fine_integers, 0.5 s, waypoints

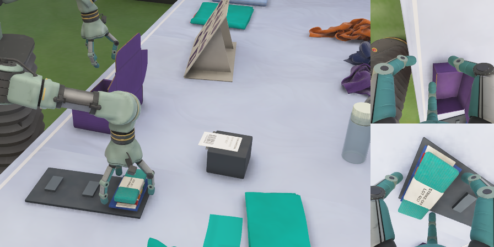R 538 -510 836, 0 1 -100, -97 26 0, 123, tips 0 -70 147, 60 35 147, -60 35 147. L 441 120 925, 18 0 -98, 97 17 17, 70, tips 0 43 145, 37 -22 146, -37 -21 145. Base. Camera 595 -1567 1656, 8 86 -51, 100 -8 3
53833,-51043,83563,-19119,24908,90,12305,0,-7000,14650,5963,3527,14711,-5999,3469,14701,44110,11989,92540,19309,22969,1715,7025,0,4320,14534,3723,-2179,14559,-3742,-2126,14531,0,0,0

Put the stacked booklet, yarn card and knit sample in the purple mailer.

53777,-51093,82450,-19112,24895,59,12385,0,-7037,14617,5996,3542,14704,-6010,3504,14695,44101,11988,92551,19297,22961,1694,6991,0,4307,14533,3723,-2195,14525,-3746,-2111,14498,4,-13,0
